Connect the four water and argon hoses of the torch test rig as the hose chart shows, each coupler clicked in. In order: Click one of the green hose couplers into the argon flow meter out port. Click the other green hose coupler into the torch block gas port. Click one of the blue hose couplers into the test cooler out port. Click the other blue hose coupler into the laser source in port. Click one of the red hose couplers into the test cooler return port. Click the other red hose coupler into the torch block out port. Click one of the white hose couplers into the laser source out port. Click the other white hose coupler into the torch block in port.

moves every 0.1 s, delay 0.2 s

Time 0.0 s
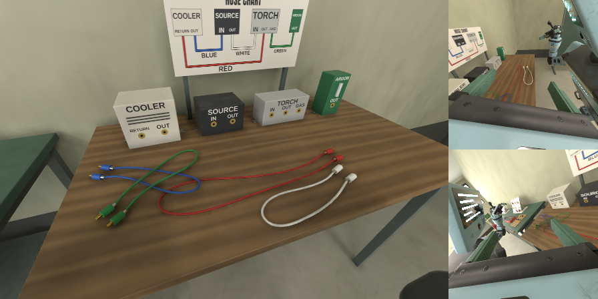C537 R569511294404509526527540587110e628582279 L435512278589516542537529411110e371570220 E481537

hold
R500498500 L500498500
R500492499e504492495 L500492499e500491499
R501484498e505484492 L500484499e500483497
R501478498501500500500e505478492 L500477498501500500500e501477497
R500474499e506474493 L500474499e501474499
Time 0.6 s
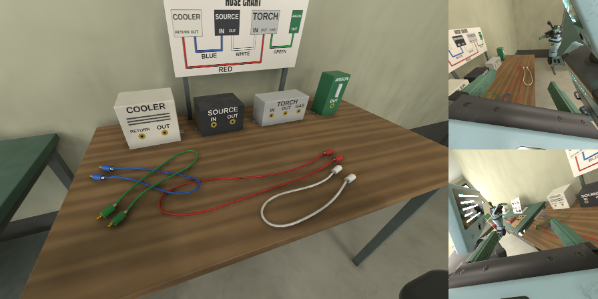C537 R568510294404509526527540587110e629583278 L435511279589516542536529411110e370571220 E481537

R500473500e507472493 L501473500e501473500
R500476500e504476494 L501476500e501475499
R500477499e502478496 L500477499e502477498
R500478499e501479496 L500478499501500500500e502477497
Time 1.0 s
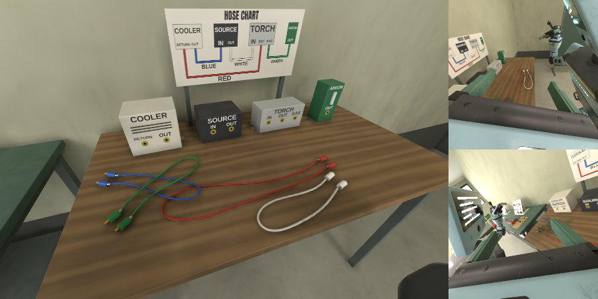C537 R568509297404509526527540588110e631581278 L434509281590515542536529412110e370570223 E481537

R500479500e501479495 L500478500e502477496
R501480500e500480494 L500480500e502477495
R501479500e501479494 L500480500e503477495
R500480501e500481493 L500481501e503478495
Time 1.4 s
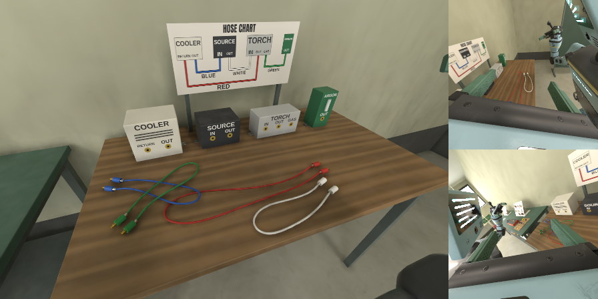C537 R566510301404509526527540588110e630582280 L433510285590515542536530412110e369570225 E481537

R499485502e498484492 L499486502499500500500e504480493
R499492503e498491491 L499494503e504487492
R499499503499500500500e500497494 L499501503498499500500
R499502502
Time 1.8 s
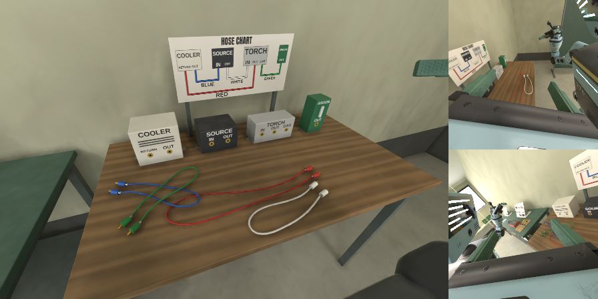C537 R564514307404508526527539588110e628585283 L431514291590515542536530412110e369572229 E481537

L500500500500500500500
hold
hold
B501499501
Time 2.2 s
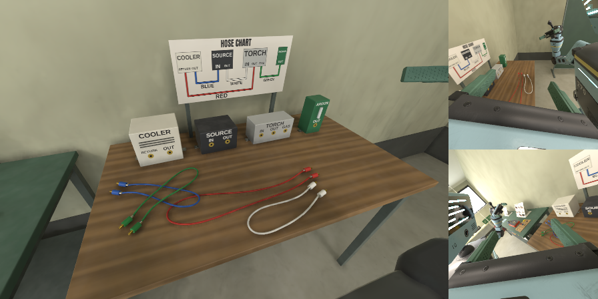C537 R564515308404509526527540587110e628585282 L430516293589516542537529411110e369572228 E481537

B505495507
B511489516
B518483526
B525477535
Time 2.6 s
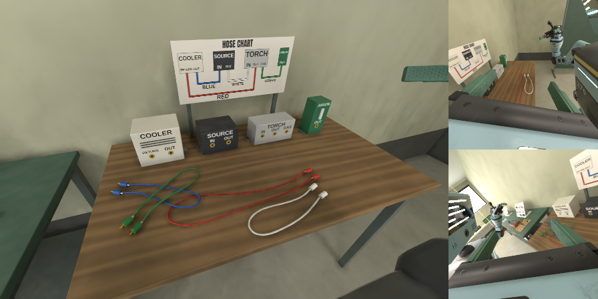C537 R564515308404509526527540587110e628585281 L430516293589515542537529412110e369572229 E481537

B530473542
B533469547
B535468549
B535468549
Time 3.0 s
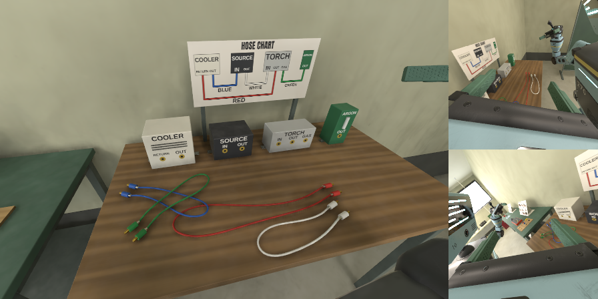C537 R564515308404509526527540587110e628585278 L430516293589515542537529412110e368572228 E481537

B533470547
B530472544
B526476537
B520481529
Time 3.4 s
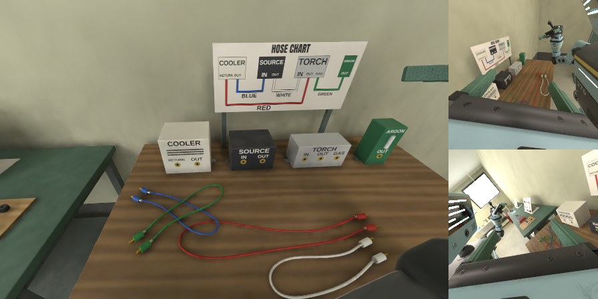C537 R564515308404509526527541587110e628585278 L430516292589516542537529412110e368572228 E481537

B513488520
B506494510
hold
hold
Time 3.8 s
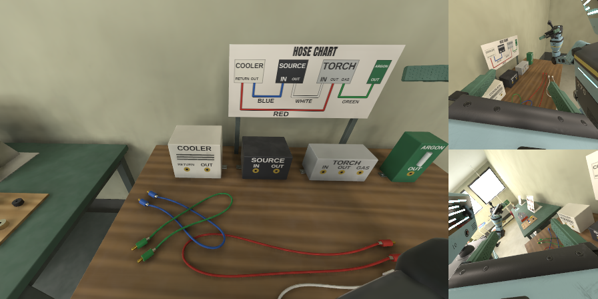C537 R564515308404509526527541587110e628585280 L430516292589516542537529411110e369572227 E481537

hold
hold
hold
hold
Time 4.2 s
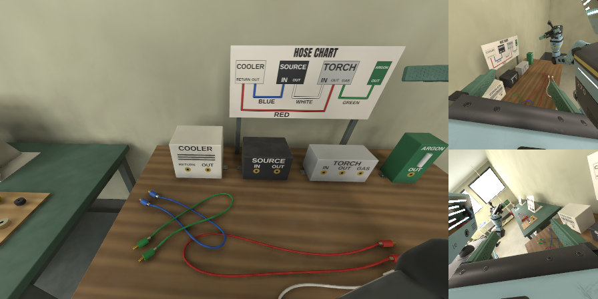C537 R564515308404509526527540587110e628585282 L430516293589515542537529412110e369572228 E481537

hold
R493506501501498499500
R485513503501496498492
R476522504501494496500
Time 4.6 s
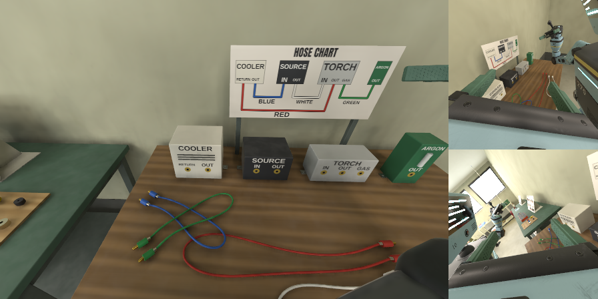C537 R564515308404509526527540588110e628585282 L430516293589515542537529412110e369572228 E481537

R469529505502492495493
R464533506503490494500
R462534506504489494494
R461535506504489494500
